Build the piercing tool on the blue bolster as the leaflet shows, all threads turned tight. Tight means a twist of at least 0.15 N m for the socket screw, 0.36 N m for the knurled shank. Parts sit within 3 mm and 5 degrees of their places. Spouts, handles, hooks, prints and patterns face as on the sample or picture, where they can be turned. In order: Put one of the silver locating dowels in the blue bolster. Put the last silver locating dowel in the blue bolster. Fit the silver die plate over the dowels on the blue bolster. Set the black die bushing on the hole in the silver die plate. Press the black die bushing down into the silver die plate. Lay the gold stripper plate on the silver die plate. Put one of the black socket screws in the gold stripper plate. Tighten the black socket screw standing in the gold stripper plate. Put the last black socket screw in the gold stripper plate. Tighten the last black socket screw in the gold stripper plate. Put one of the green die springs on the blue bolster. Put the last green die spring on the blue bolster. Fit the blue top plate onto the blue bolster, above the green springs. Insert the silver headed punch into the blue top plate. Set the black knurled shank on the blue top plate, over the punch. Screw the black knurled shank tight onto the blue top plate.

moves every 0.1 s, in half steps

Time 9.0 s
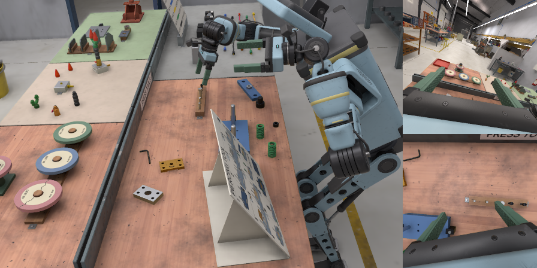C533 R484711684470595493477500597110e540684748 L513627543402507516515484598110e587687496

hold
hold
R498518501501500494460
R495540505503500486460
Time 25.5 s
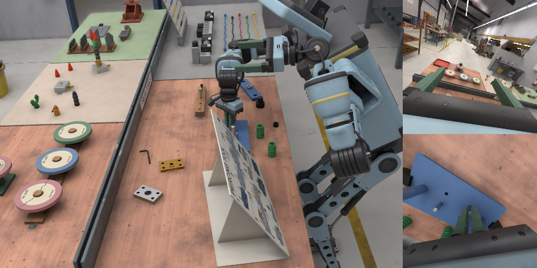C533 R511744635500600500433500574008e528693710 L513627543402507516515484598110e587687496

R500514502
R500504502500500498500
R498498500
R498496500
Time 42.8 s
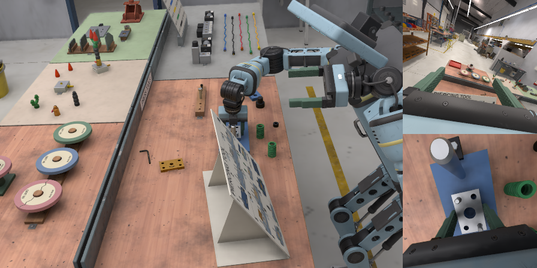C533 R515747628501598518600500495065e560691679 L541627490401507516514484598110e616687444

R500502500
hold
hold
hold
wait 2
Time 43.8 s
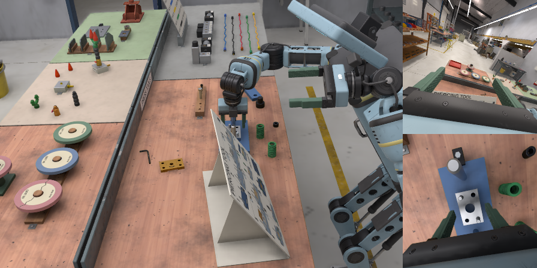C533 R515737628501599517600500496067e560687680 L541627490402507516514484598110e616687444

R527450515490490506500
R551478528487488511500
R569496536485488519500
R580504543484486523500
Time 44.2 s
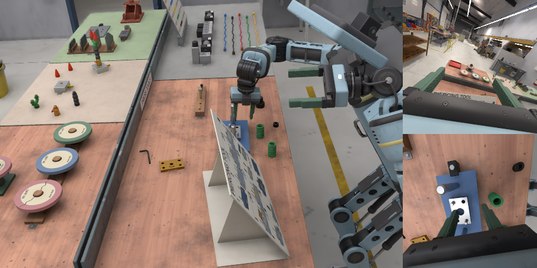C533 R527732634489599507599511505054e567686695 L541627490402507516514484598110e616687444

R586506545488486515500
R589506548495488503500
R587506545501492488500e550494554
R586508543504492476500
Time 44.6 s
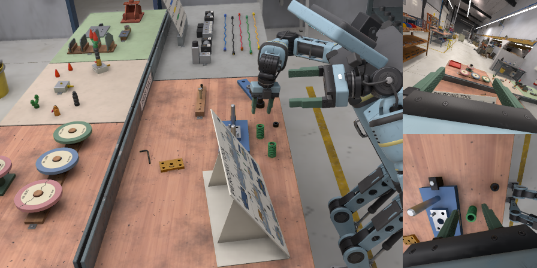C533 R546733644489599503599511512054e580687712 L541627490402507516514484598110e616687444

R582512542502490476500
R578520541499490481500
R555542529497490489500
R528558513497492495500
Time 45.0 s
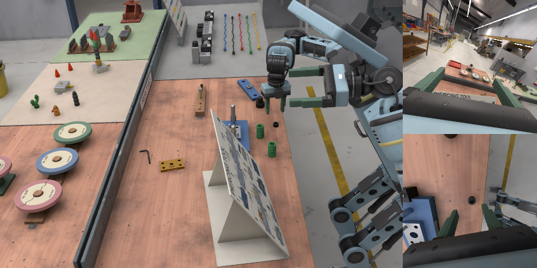C533 R560740651500600501598500520054e590689720 L542627491402507516514484598110e616687444

R509554504499496498500
R502536500
R500516500
R500504500
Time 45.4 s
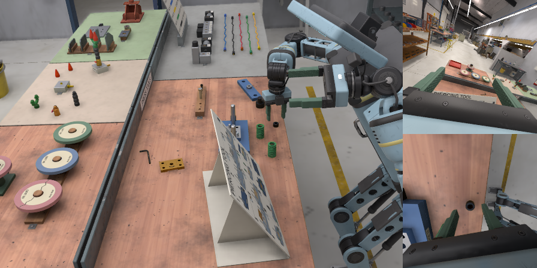C533 R561746651501600501598499521054e592693721 L541627490402507516514484598110e616687444

hold
hold
R500516498498500500480
R500532498
R500534500500500500500
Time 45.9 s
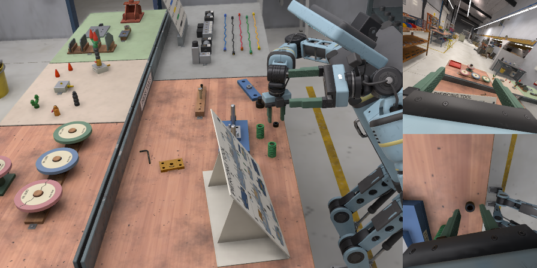C533 R561750651501600500598499521037e592695721 L541627490401507516514484598110e616687444

R500526500
R500514500
R500504500
hold
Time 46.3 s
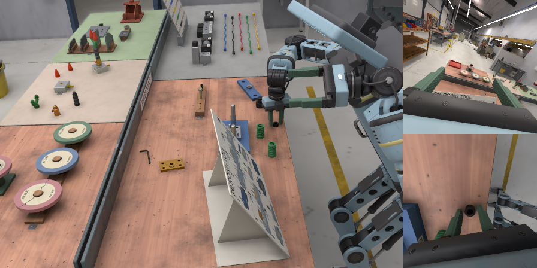C533 R561753651501600500598499521034e593696721 L541627490402507516514484598110e616687444

R500500500500500500477
hold
hold
hold
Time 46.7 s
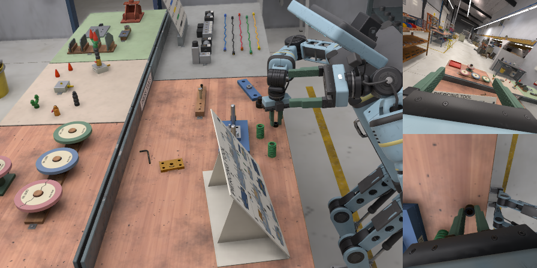C533 R561753651501600500598499521022e593696721 L541627490402507516514484598110e616687444

hold
hold
R500480500e498482501
R499458498
R484442492
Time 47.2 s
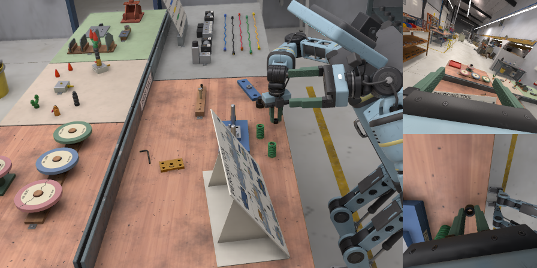C533 R561748651501600500598499521022e592693721 L541627490402507516514484598110e616687444

R463436482500500502500
R440436470499500510500
R427444463499500520500
R430456466498500524500
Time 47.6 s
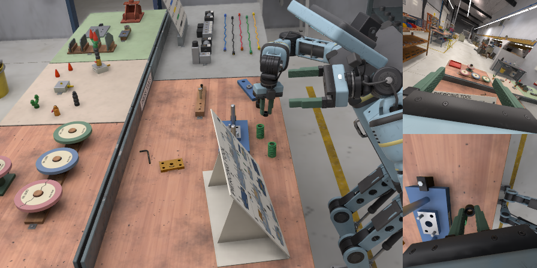C533 R547735644491600499597509521022e584689715 L541627490401507516514484598110e616687444

R438466469496500522500
R430470466497500514500
R420470459e453482451
R414480455501500490500e441482431
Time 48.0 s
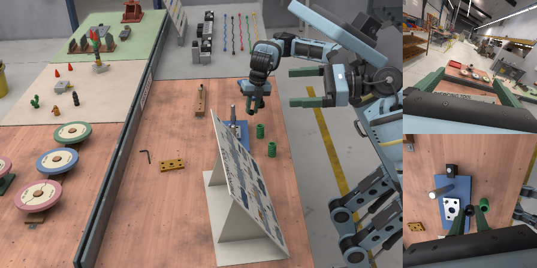C533 R531728636484599498597516521022e576686707 L541627490401507516514484598110e616687444

R415490453502500478500e439486418
R426506458502500476500
R439518466503500482500
R460542479502500490500
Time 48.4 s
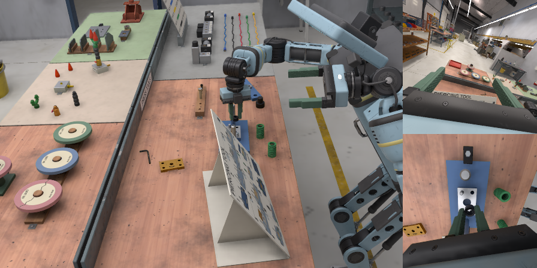C533 R516731628500600500598500521022e564685689 L541627490402508516514484598110e616687444

R480556491
R494550499
R500532500500500500500
R502516500
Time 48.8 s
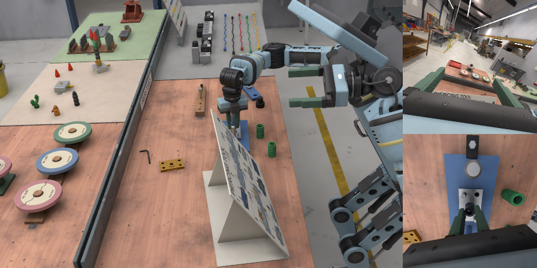C533 R515740627501600500598499521022e563689687 L541627490402507516514484598110e616687444

hold
R500500500
hold
R500500500
R500508500
R500516500
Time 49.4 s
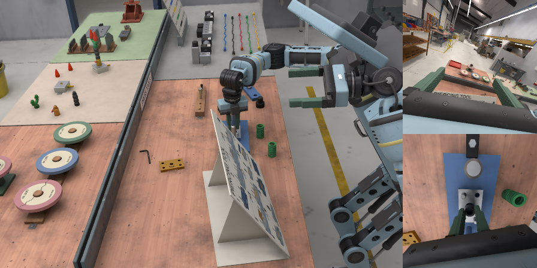C533 R515741627501600500598499521022e563690687 L541627490402507516514484598110e616687444

R502516500
R502512500
R502510500
hold
hold
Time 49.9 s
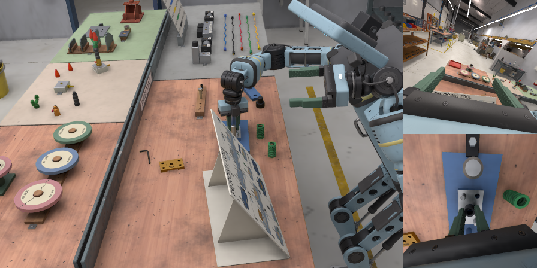C533 R515742627500600500598500521022e563691687 L542627490401507516514484598110e616687444

R502504500
R502502500
R500500498
hold
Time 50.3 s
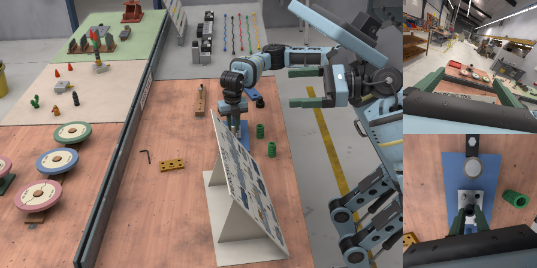C533 R515742627501600500598499521022e563691687 L541627490402507516514484598110e616687444

R502500500
R501500502
R500500502
R498500501
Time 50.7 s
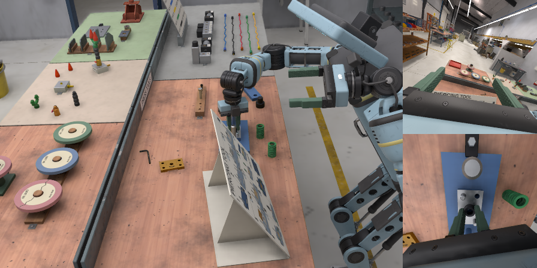C533 R515743627501600500598499521022e563691687 L541627490402507516514484598110e616687444

R498500500
R499500498
R500500498
R502502499
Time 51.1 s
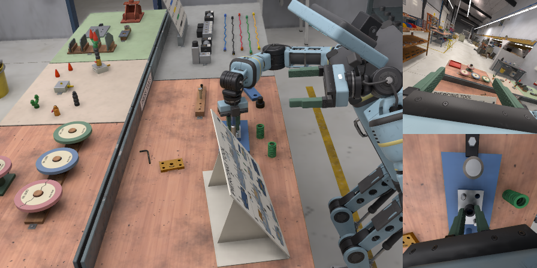C533 R515743627501600500598499521022e563691687 L541627490402507516514484598110e616687444

R502504500
R500506500
hold
R500504500
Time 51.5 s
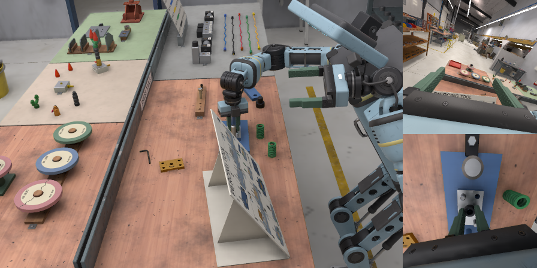C533 R515743627501600500598499521022e563691687 L541627490402507516514484598110e616687444

hold
hold
R500500500500500500510
R500498500500500500507
R498492500
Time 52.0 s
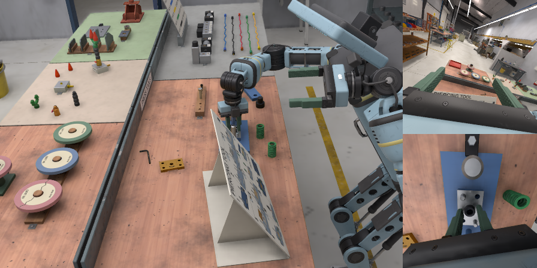C533 R515743627501600500598499521032e563691687 L541627490402507516514484598110e616687444

R498484500
R500484500
R500488500
hold
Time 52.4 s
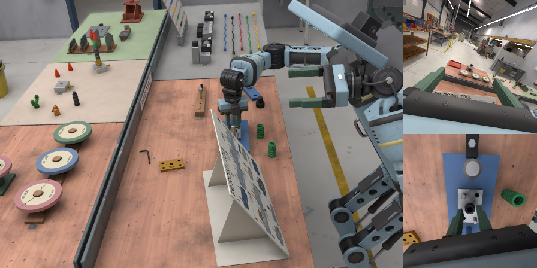C533 R515740627501600500598499521029e563690687 L541627490402507516514484598110e616687444

hold
R500500500500500500483
hold
hold
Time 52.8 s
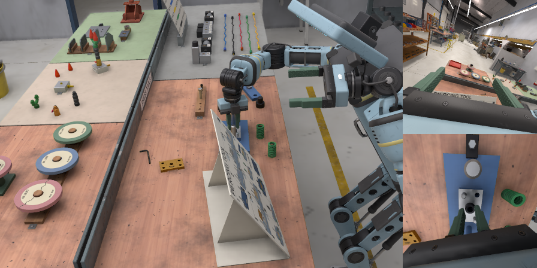C533 R515740627501600500598499521015e563690687 L541627490402507516514484598110e616687444

hold
hold
R500506502
R500512502
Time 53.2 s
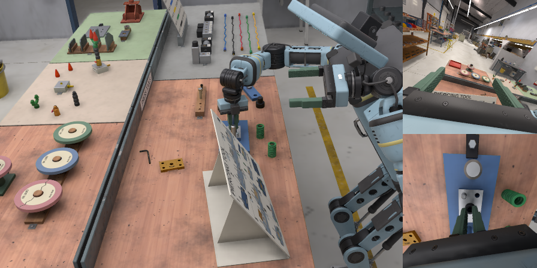C533 R515741628501600500598499521012e563690687 L541627490402507516514484598110e616687444

R500520500
R502522500502500499500
R502528500
R503528503
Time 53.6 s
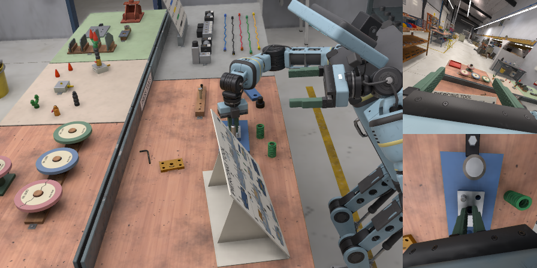C533 R515744628501600501598499521012e563692686 L541627490402507516514484598110e616687444

R503528503
R503534503
R503536503
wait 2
R501520502
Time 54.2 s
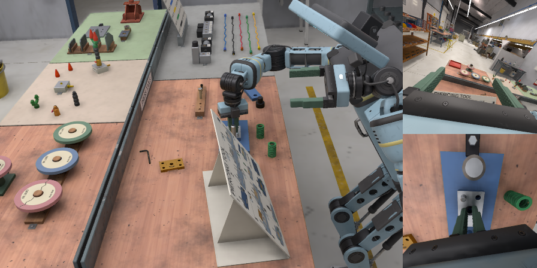C533 R515744628500600501598499521012e563692686 L542627490401507516514484598110e616687444

R500506500500500500517
R500494500
R498486500
R500486498
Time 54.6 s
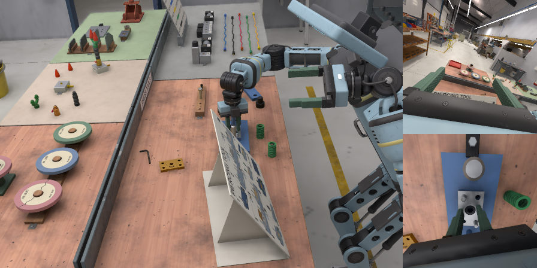C533 R514743628500600501598499521029e563691687 L541627490402507516514484598110e616687444

R500494498
hold
hold
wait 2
R500492500500498500540
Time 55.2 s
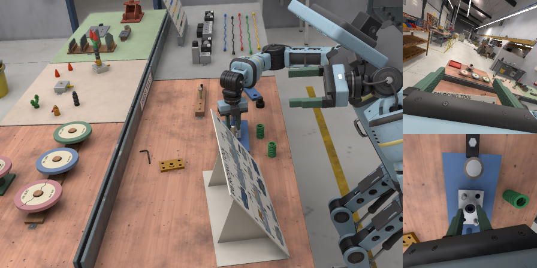C533 R514742627500600501598500521029e563691687 L541627490401507516514484598110e616687444

R500484500500496500540
R500476500500488500540
R500474500502482500536
R500472500504482501500
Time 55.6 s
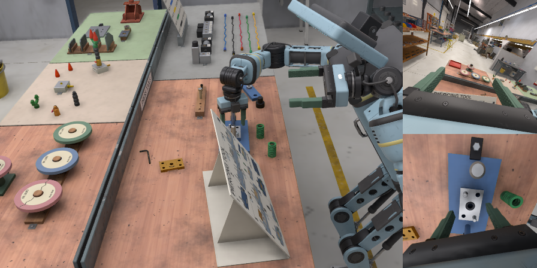C533 R514738627500600501596500529079e562689686 L541627490402507516514484598110e616687444

R500476500504482501500
R500484502502486500500
R500490502
R500496502500498500500
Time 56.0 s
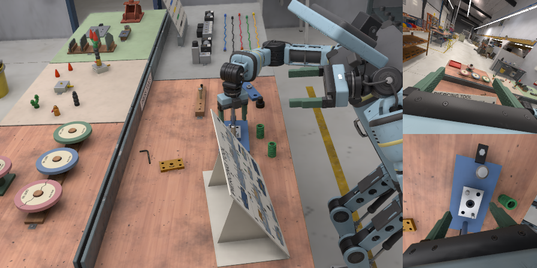C533 R514734628500600503593499538086e562686686 L541627490402507516514484598110e616687444

R500498500
hold
hold
B501500500
B507498500
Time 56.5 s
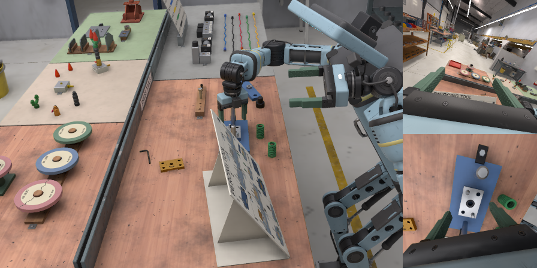C533 R514733628499600503592500538086e562686686 L541627490401507516514484598110e616687444

B520496500
R496504501 B534493500
B546490500
B554488499
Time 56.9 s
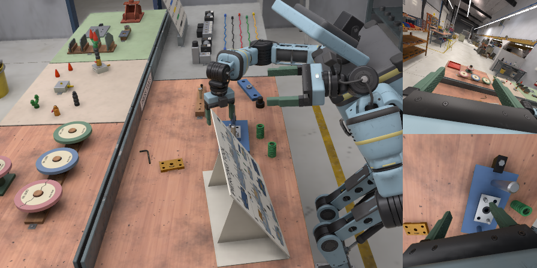C533 R498733632499600503592500538086e549686689 L525627495402507516514484598110e603687448

B558488499
B558488500
B555489500
B547490500
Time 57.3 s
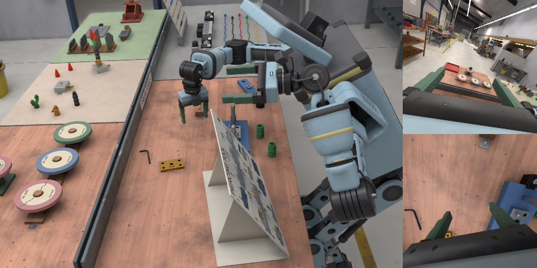C533 R473734638500600503593499538086e524686696 L500627501402508516514484598110e578687454

B537492500
B524495500
B510498500
hold
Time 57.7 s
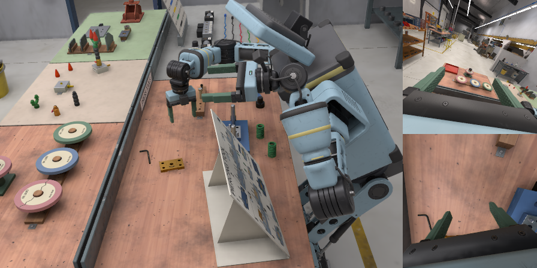C533 R464734641500600503593499538086e513686699 L491628504402508516514484598110e566687457

hold
hold
hold
hold
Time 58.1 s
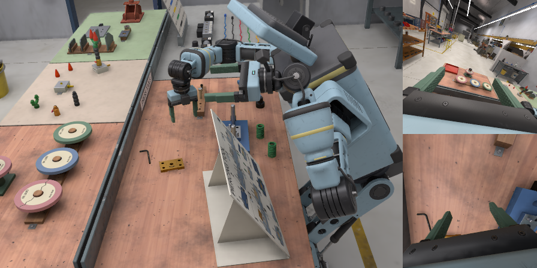C533 R465734641500600503593499538086e513686699 L492627503402508516514484598110e567687457

hold
hold
R498500491500494500500
R493502480501486502500
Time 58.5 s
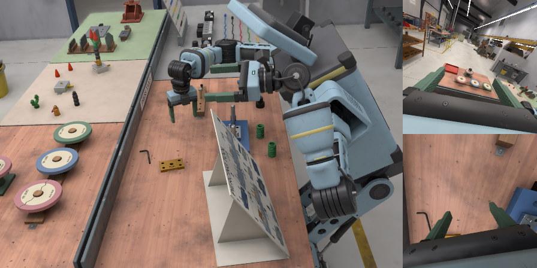C533 R465734639499600503591500541086e513686698 L492627503402507516514484598110e566687457

R491502465502476507500
R489500456501470511500
R485500453500468515500
R485500453498466516500
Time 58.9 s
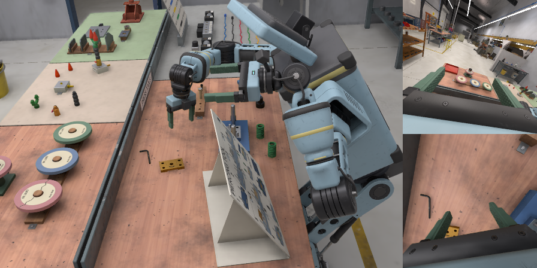C533 R462734630490599502580507560086e510686692 L492627503402507516514484598110e566687457

R486502451498466514500
R486502451498468514500
R486502451498468514500
R488500449501466511500
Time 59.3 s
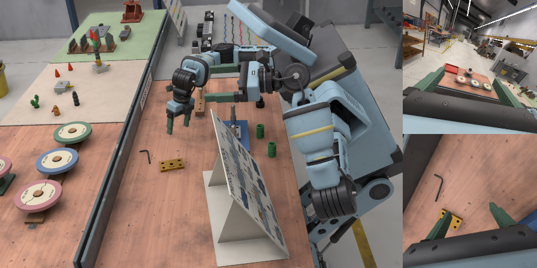C533 R459734619480598498561514578086e509686687 L492627503402507516514484598110e566687457

R488502449504466507500
R487502447505466505500
R489502448508466502500
R490500450511466499500
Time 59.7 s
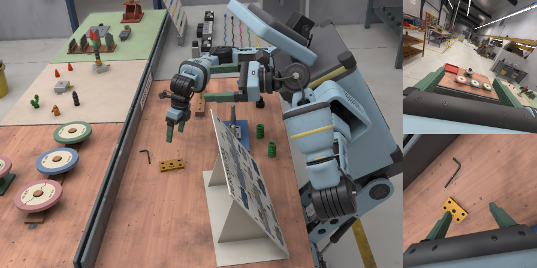C533 R456734608478598497538511592086e507686677 L492627503402507516514484598110e566687457

R490500450511466497500
R488502449511466497500
R490502450511466499500
R489504454510466501500
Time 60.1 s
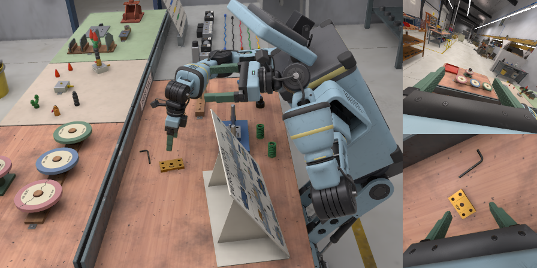C533 R454735597481598500513502599086e506684663 L492627503402508516514484598110e566687457

R490512460506466501500
R492522467503466503500
R495528478501468504500
R495530486501474504500
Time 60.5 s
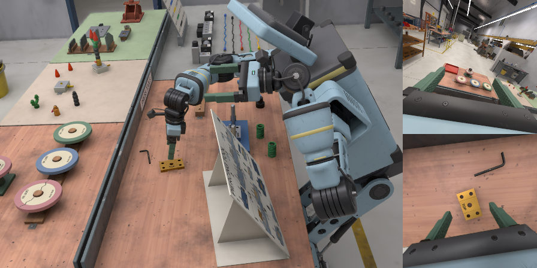C533 R452740591479598498488499599086e506686656 L492627503402507516514484598110e566687457

R498530493499482504500
R501532496500488502500
R500530500
R500524500
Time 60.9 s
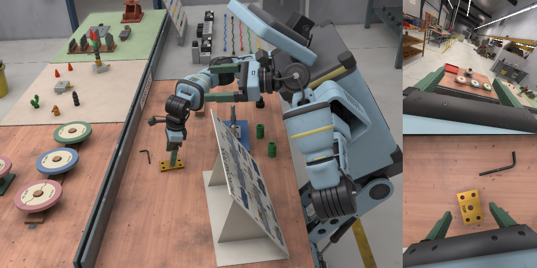C533 R452746590478598497481499598086e506689656 L492627503402507516514484598110e566687457

R500514500
hold
hold
R500516500500500500480
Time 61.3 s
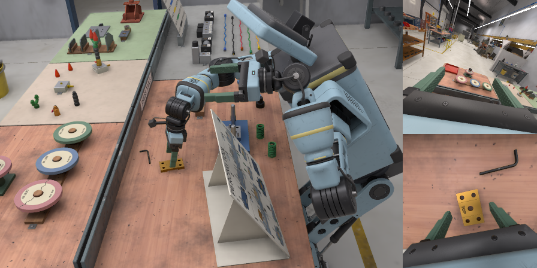C533 R452748590478598496481499598084e506690656 L492627503402507516514484598110e566687457

R500534500
R500538500
R500530500
R500516500
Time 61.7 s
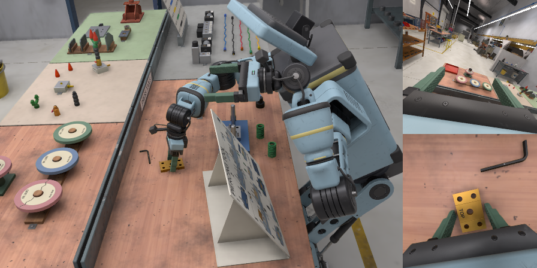C533 R452755590478598497481499598066e507694656 L492627503402507516514484598110e566687457

hold
R500500500
R500500500500500500477
hold
hold
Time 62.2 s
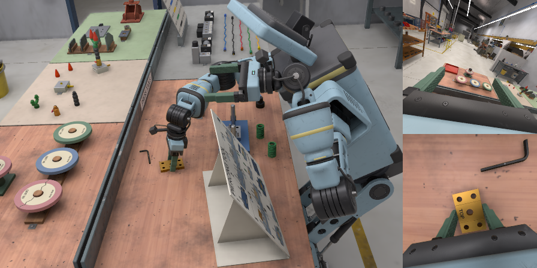C533 R452755590478598497481499598056e507694655 L492627503402507516514484598110e566687457

hold
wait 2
R500482500500496500500
R504462501500490500500
R515438508500480500500
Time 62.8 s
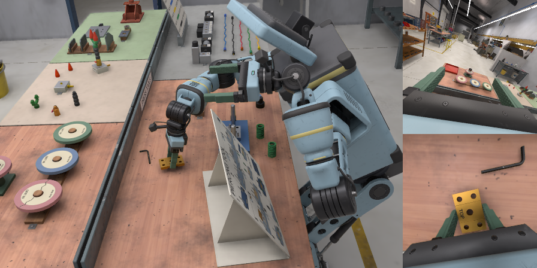C533 R453750590479598495475499597056e507692656 L492627503402508516514484598110e566687457

R530426518500470500500
R546426528498466500500
R559436536500464500500
R566440540500464500500
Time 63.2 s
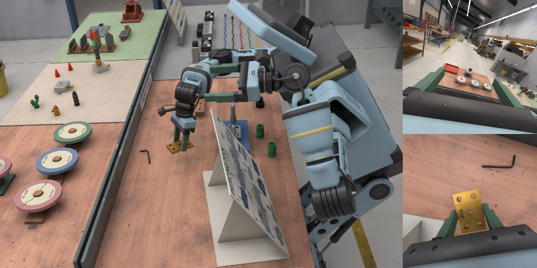C533 R463736596480598490452499587056e506686670 L492627503402507516514484598110e566687457

R568442540500464500500
R568446540500464500500
R570452541500464498500e516474568
R572458543500464498500
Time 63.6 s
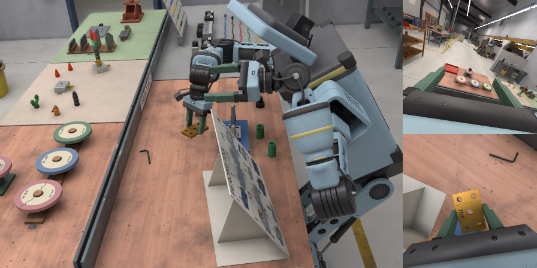C533 R478725605484598485430500571056e508680685 L492627503402507516514484598110e566687457

R573464546500464500500
R577470547500464500500
R577476547500464500500
R579484547500464498500
